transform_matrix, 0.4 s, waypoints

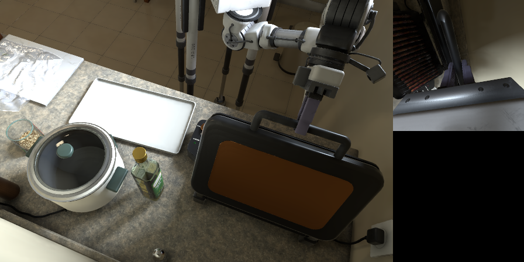R 798 -93 1299, 59 -39 -71, 58 -40 70, 18. Base. Camera 1008 -377 1756, -47 14 -87, 24 97 3
matrix: 0.558 0.584 0.589 0.798 0.830 -0.404 -0.386 -0.093 0.012 0.704 -0.710 1.299; gripper: 0.018
base: 0.000 0.000 0.000

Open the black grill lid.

matrix: 0.558 0.548 0.623 0.897 0.829 -0.381 -0.409 -0.158 0.013 0.745 -0.667 1.320; gripper: 0.016
